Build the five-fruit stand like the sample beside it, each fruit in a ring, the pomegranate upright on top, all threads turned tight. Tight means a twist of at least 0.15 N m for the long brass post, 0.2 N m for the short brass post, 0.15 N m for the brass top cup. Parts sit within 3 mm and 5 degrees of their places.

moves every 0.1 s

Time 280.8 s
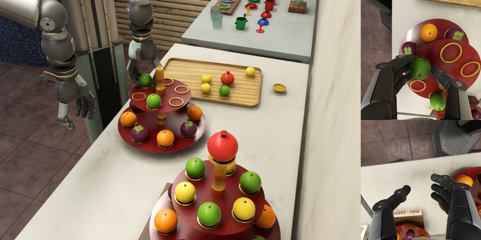C539 R423647435500600500537500593044t500469645i523529646m500530646r477529646e358539430 L467647489501600500598500480041t500529645i523478646m500470648r477478646e528542512

Li500498500m500499500
Lt500503500i500496500m500497500r500496500
Lt500507499i500491500m500494499r500491500
Lt500509499i500489500m500493499r500489500
Lt500507500m500496499
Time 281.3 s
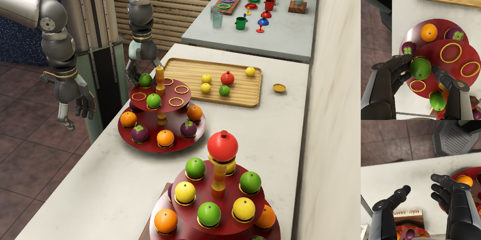C539 R423647435500600500537500593044t500469645i523529646m500530646r477529646e358539430 L467647489500600500598500480052t500534645i523470646m500465647r477470646e528542512

Lt500503500m500499500
Lm500501500
hold
Lm500501500
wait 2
L501483503
L504469505e504477505
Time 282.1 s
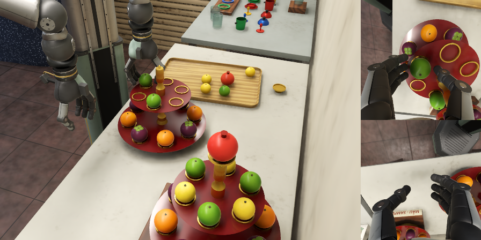C539 R423647435500600500537500593044t500469645i523529646m500530646r477529646e358539430 L467644489500600500598500480055t500537645i523465646m500464647r477465646e529541512

L510469512e509466510
L517478522t500501500i500499500r500499500e515469516
L526491532500501500500e523484523
L532506539500502500500e531501529
L534515540500502500500e532510531
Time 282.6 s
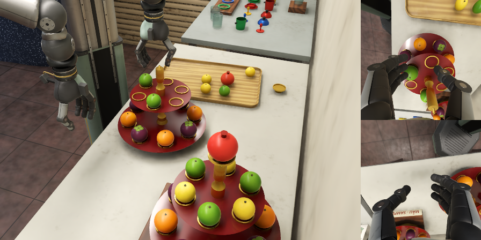C539 R422647435500600500537500593044t500469645i523529646m500530646r477529646e358539430 L478636502501600500598499478056t500538645i523465646m500464647r477465646e539530522

L534521541500503500500e532514534
L532524539500503500500e530516536
L531526538500502500500
L531527538500502500500
L530528537500503500500e526529553
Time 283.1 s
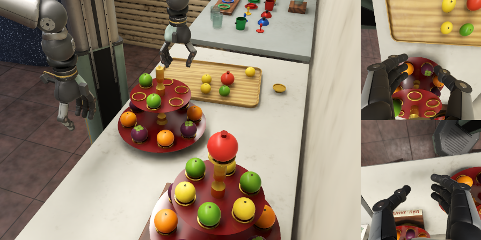C539 R423647435500600500537500593044t500469645i523529646m500530646r477529646e358539430 L494648521500600500597500474056t500538645i523465646m500464647r477465646e555539544

L531530537500503500500e523537564
L531531537500502500500e519535571
L531530536500502500500e510531573
L530530535500502500500e504522569
L529530534499502500500e498514565
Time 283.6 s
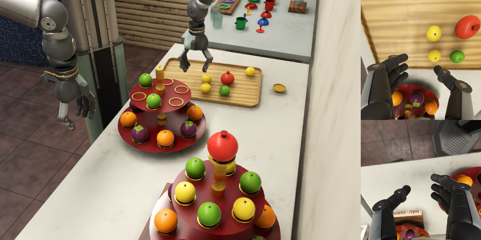C539 R423647436500600500537500593044t500469645i523529646m500530646r477529646e358539430 L512666542499600500595501470056t500538645i523465646m500464647r477465646e563556581

L528529533499502499500e495509558
L523522527
L516514520500501500500
L508506510
hold
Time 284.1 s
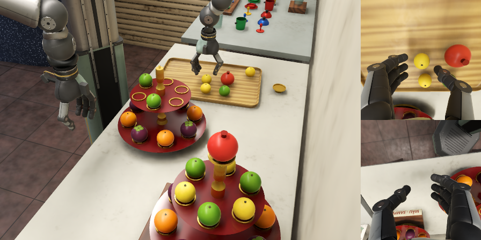C539 R423646436500600500537500593044t500469645i523529646m500530646r477529646e358539430 L523677555500600500595500468056t500538645i523465646m500464647r477465646e561558601

hold
hold
hold
L499500501
L499506500
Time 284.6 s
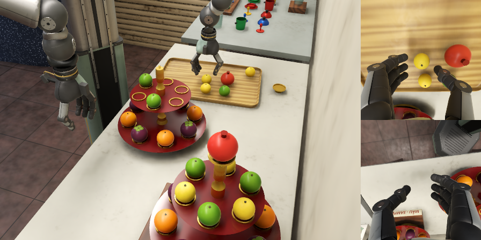C539 R423647435500600500537500593044t500469645i523529646m500530646r477529646e358539430 L523677555500600500595500468056t500538645i523465646m500464647r477465646e561558602

L500517499
L501522499t500497500i500503500m500504500r500503500
L500520499499500500500t500493500i500507500m500507500r500507500
L499513500t500490500i500510500m500510500r500510500
Lt500488500i500512500m500512500r500512500
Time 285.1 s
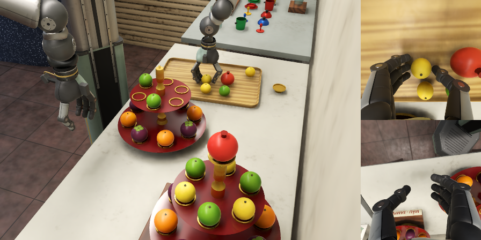C539 R423647435500600500537500593044t500469645i523529646m500530646r477529646e358539430 L523687554500600500595500468043t500532645i523472646m500471647r477471646e561563598

Lt500488500i500512500m500512500r500512500
Lt500497500i500507500m500501499r500507500
Lt500498499i500498500m500503498r500498500
L498493500t500497499i500496500m500504498r500496500
L496480498t500494499i500500499m500508499r500500499
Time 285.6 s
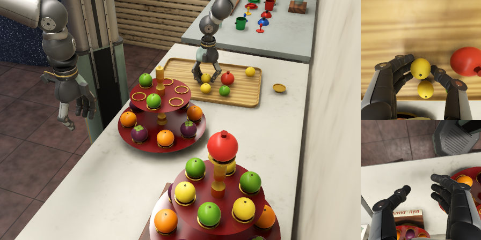C539 R423647435500600500537500593044t500469645i523529646m500530646r477529646e358539430 L523684554500600500595500468038t500528645i523476646m500473647r477476646e561562598

L489469492500498499500
L479464483500494499500t500494499r500502500
L471462477500490500500i500501500
L467463473501487500500m500508498
L467467472501486500500
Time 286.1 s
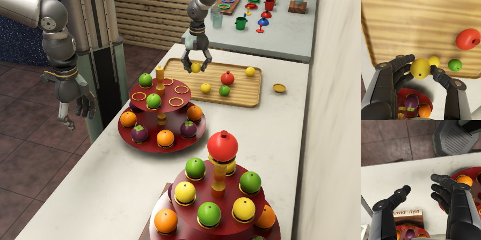C539 R423646435500600500537500593044t500469645i523529646m500530646r477529646e359539430 L511667545500600499598500481036t500527645i523479646m500473647r477478646e563560587

L467468471500485500500
L466468471500483500500e494486430
L465468470501482500500e487476422
L466470469501482500500e481465425
L466471468500482501500e475457431
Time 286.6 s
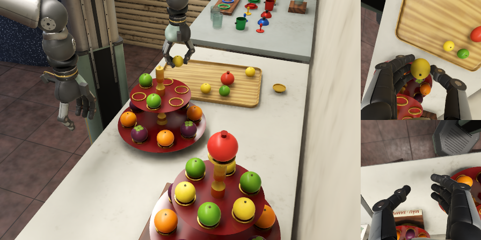C539 R423647435500600500537500593044t500469645i523529646m500530646r477529646e358539430 L492648526500600499599500514036t500527645i523479646m500473647r477478646e557551549

Re502500500 L466472468500481500500e471463441
L466472468500481500500e467468451
L466474465500482501500e468466460
L467477464500482501500e467475466
L468478462500482501500e469482472
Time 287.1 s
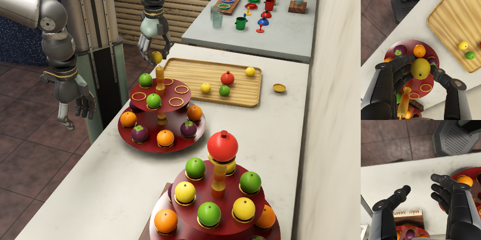C539 R422647435500600500537500593044t500469645i523529646m500530646r477529646e359539430 L474635506501600500588499547036t500527645i523479646m500473647r477478646e539532522

L469481462500483501500e469478476
L472484459499484500500e466480477
L474489455499485500500e469492479
L480499455500486501500e474504482
L489511457500488501500
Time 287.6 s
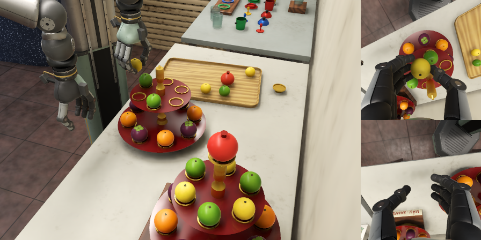C539 R422647435500600500537500593044t500469645i523529646m500530646r477529646e359539430 L460631481500600501571499570036t500527645i523479646m500473647r477478646e521526509

L498517466499492500500
L504518477499495500500
L506514488
L505509495
L503505499499500500500
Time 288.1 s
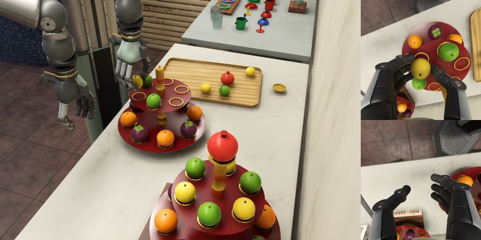C539 R423647435500600500537500593044t500469645i523529646m500530646r477529646e359539430 L462638471500600500567500575036t500527645i523479646m500473647r477478646e517532506

hold
hold
hold
L502509500
L504518500
L503519501
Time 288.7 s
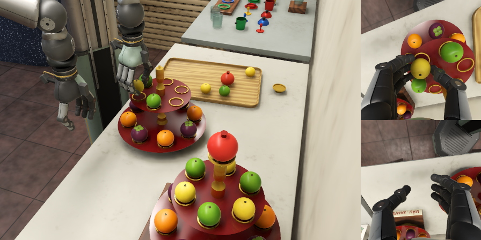C539 R422647435500600500537500593044t500469645i523529646m500530646r477529646e359539430 L463643471501600500566500575036t500527645i523479646m500473647r477478646e517535506

L501515501t500496499m500506499
L500508502t500499500m500502500
L500502502t500501500m500499500
Li500499500r500499500
Lt500501500i500498500m500499500r500498500
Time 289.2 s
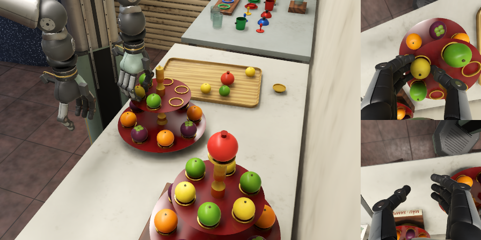C539 R422647435500600500537500593044t500469645i523529646m500530646r477529646e359539430 L463647471501600500567500575039t500528645i523479646m500472648r477478646e517538505

Lt500501500
Lt500503500i500496500m500497500r500496500
Lt500507499i500492500m500494499r500491500
Lt500509499i500489500m500492499r500489500
Lt500506499m500496499
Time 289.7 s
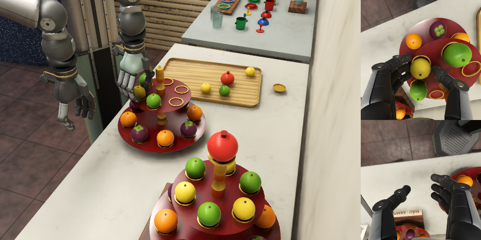C539 R423647435500600500537500593044t500469645i523529646m500530646r477529646e359539430 L463647471501600500567500575049t500533645i523471646m500467647r477470646e517538505

Lt500503500i500495501
hold
hold
Li500499500
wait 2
L501482503e502487502
L502465506500499500500t500501500i500499500m500499500r500498500e505476505
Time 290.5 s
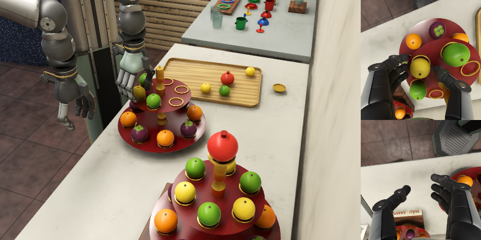C539 R423647435500600500537499593044t500469645i523529646m500530646r477529646e359539430 L463644471500600500567500575054t500536645i523465647m500465647r477466646e518536506

L505461515500497500500e512474510
L508466526500496500500i500499500
L515478538500495500500t500501500
L520493546500493500500
L524505549500492500500
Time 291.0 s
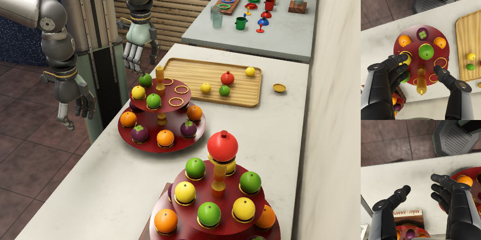C539 R422647435500600500537500593044t500469645i523529646m500530646r477529646e359539430 L469630486501600499560500580055t500537645i523464647m500464647r477464646e529527514

L525514548500492500500e530510523
L526520546501491501500e529513525
L527524543501491501500e528516527
L528526540500491500500
L530528539500491500500
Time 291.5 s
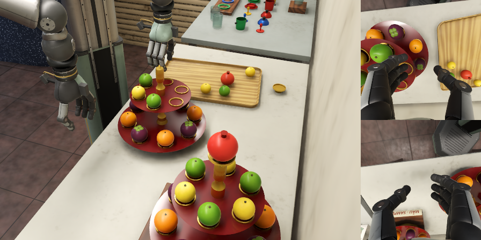C539 R422647435500600500537500593044t500469645i523529646m500530646r477529646e358539430 L483641510500600499546501589055t500537645i523464647m500464647r477464646e545535529

L532530536500491500500
L532531533500491500500
L533532530500491500500
L535533528500491500500e523528557
L537534525500492500500e517533563
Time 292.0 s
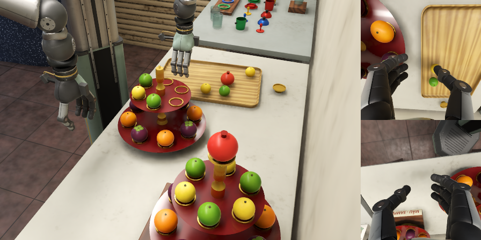C539 R423647435500600500537500593044t500469645i523529646m500530646r477529646e358539430 L499657526500600500531500595055t500537645i523464647m500464647r477464646e559549555

L537534522500493500500e512527560
L536532518499494500500
L532528513499495500500
L523519508
L512510504
